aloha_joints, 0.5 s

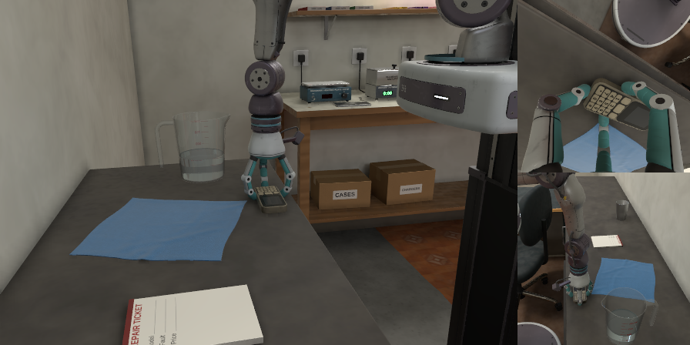R joints 28 66 108 6 -117, 360 -162 12, 0 0 -100, 2 100 0, 48, tips 0 -26 122, 28 16 122, -29 17 122. Torso joints 767. Camera 504 660 318, -15 -94 -31, -99 16 -2
[0.496, 1.149, 1.878, 0.110, -2.049, 0.40, 0.000, -0.026, 0.122, 0.028, 0.016, 0.122, -0.029, 0.017, 0.122, 0.767]

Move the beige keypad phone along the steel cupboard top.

[0.494, 1.039, 1.940, 0.156, -2.039, 0.28, 0.000, -0.014, 0.118, 0.010, 0.007, 0.116, -0.010, 0.007, 0.116, 0.767]
